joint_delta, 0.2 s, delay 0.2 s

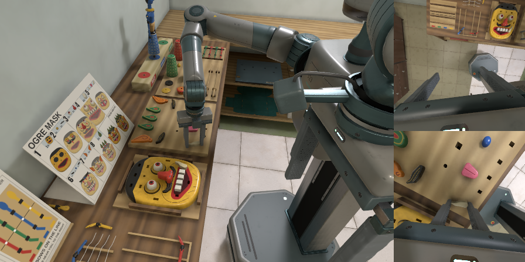R joints 98 35 -116 124 -97 69 -8, 478 -152 16, 0 0 -100, -99 -12 0, 51. L joints 6 130 20 107 137 -99 27, 376 435 469, 0 0 -100, 0 -100 0, 128. Torso joints 672. Base. Camera 564 604 795, -9 -73 -68, -99 11 2

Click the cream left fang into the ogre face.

R511502507504515507497490 B500500500
